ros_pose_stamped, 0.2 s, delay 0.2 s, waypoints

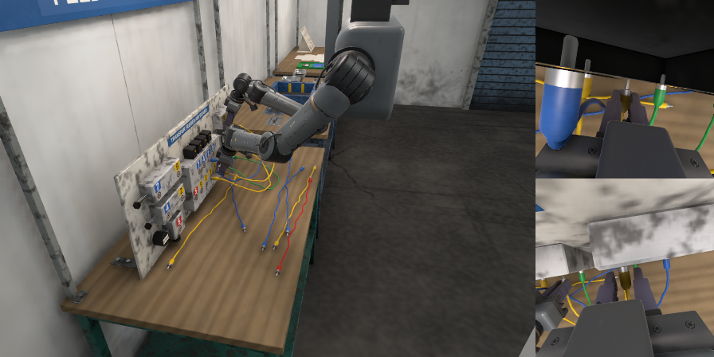R 569 -307 282, 40 -13 -91, -1 -99 14, 26. L 558 -139 108, 36 -17 -92, -1 -98 18, 14. Base. Camera 38 1191 871, 20 -85 -49, -98 -22 -2
right_pose: {position: {x: 0.5688, y: -0.3074, z: 0.2823}, orientation: {x: 0.976, y: 0.012, z: 0.205, w: 0.069}}
right_gripper: {position: 0.0262}
left_pose: {position: {x: 0.5580, y: -0.1391, z: 0.1084}, orientation: {x: 0.979, y: 0.013, z: 0.185, w: 0.089}}
left_gripper: {position: 0.0142}
base: {forward: 0.0000, left: 0.0000, turn_left: 0.000}

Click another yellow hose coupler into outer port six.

right_pose: {position: {x: 0.5709, y: -0.3071, z: 0.2834}, orientation: {x: 0.975, y: 0.014, z: 0.211, w: 0.067}}
left_pose: {position: {x: 0.5469, y: -0.1370, z: 0.1124}, orientation: {x: 0.980, y: 0.010, z: 0.180, w: 0.088}}
left_gripper: {position: 0.0004}
base: {forward: 0.0004, left: 0.0000, turn_left: 0.001}
